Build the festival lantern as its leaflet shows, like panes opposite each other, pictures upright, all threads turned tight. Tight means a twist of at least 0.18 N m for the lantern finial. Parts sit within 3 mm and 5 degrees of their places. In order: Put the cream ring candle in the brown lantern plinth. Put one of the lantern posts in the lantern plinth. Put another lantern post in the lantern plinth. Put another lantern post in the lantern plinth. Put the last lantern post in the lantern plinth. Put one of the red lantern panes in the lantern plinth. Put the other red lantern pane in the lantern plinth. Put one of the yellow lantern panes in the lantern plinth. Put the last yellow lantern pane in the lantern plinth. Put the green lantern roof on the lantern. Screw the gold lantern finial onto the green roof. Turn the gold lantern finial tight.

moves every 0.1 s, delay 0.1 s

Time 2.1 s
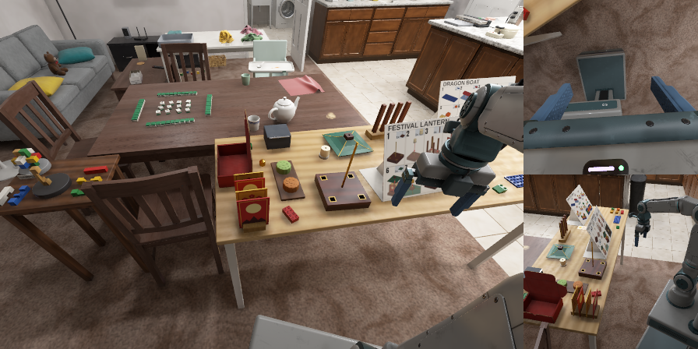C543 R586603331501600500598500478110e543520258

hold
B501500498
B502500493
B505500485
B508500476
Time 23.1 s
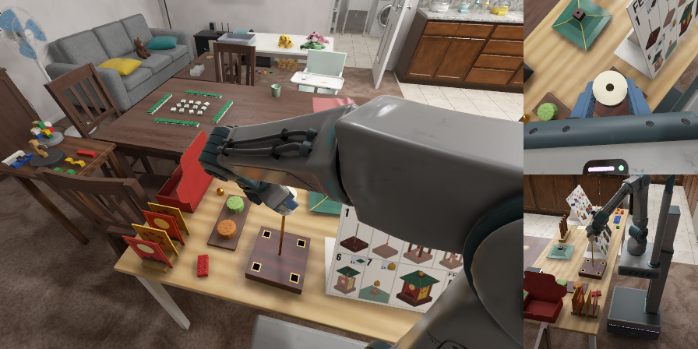C543 R513603340552580530551500414040e535521262

R499491500
hold
hold
hold
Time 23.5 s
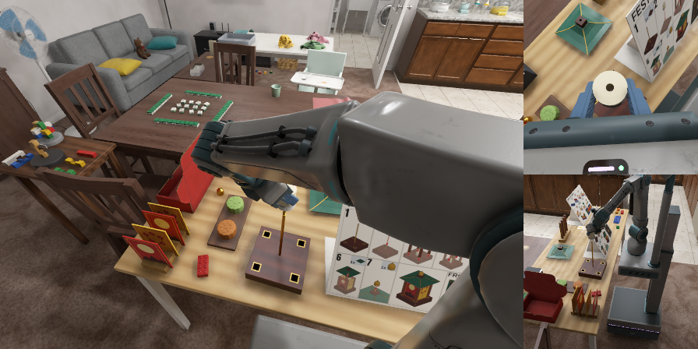C543 R513601340553579531550500414040e535521262

R500507499
R500513499
R500516500
R500514500500501500500
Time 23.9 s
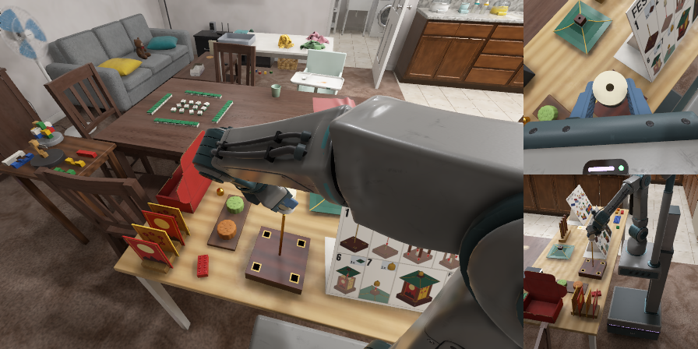C543 R513605340553579531550500414040e534521263

R500512500
R500509500
R500508500
R500508499
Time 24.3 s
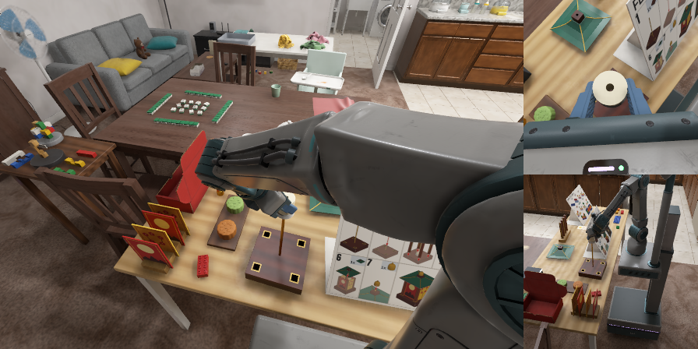C543 R513609340554579530550500413040e533521265

hold
hold
hold
R501513500
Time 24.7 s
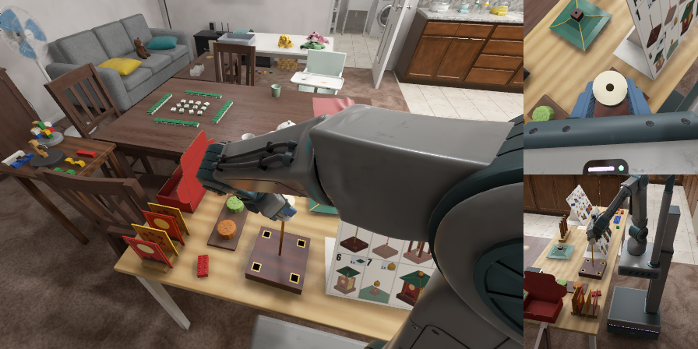C543 R513611340554579531550500413040e532521266

R501528501
R500540501
R500544500
R501546500
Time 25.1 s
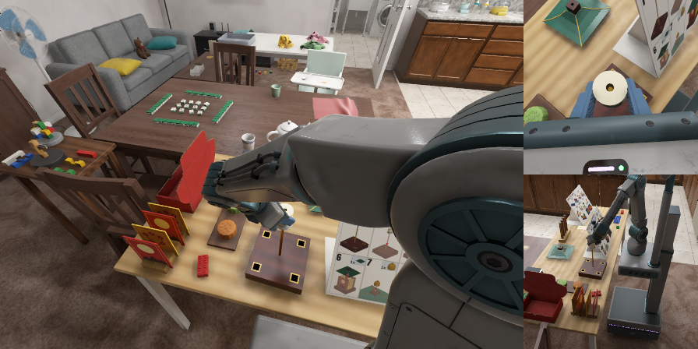C543 R513625340554578530549500413040e528523274

R501546500
R501546500
R501546500
R501546500
